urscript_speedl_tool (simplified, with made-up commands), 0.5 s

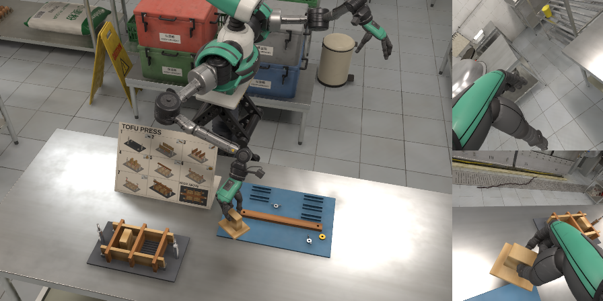R 34 1353 1082, 19 95 -23, -78 0 -63, 13, tips 15 27 124, 15 65 125, 7 45 63, -10 42 56, -22 41 51. L 600 1055 1685, 0 100 0, -93 0 36, 96, tips 15 12 123, 21 -106 124, 4 -106 125, -13 -107 122, -28 -104 102. Base. Camera 2330, 0 69 72, 100 -1 0

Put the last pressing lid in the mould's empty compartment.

right: speedl(in_tool([-0.096, 0.201, -0.079, -0.23, 0.04, 0.63]), a=5)
right: rq_move(255)
right: set_thumb([0.000, 0.000, 0.000])
right: set_index([0.000, 0.000, 0.000])
right: set_middle([0.000, 0.000, 0.000])
right: set_ring([0.000, 0.000, 0.000])
right: set_little([0.000, 0.000, 0.000])
left: speedl(in_tool([0.000, 0.000, 0.000, 0.00, 0.00, 0.00]), a=5)
left: rq_move(0)
left: set_thumb([0.000, 0.000, 0.000])
left: set_index([0.000, 0.000, 0.000])
left: set_middle([0.000, 0.000, 0.000])
left: set_ring([0.000, 0.000, 0.000])
left: set_little([0.000, 0.000, 0.000])
set_base([0.000, 0.000, 0.000])
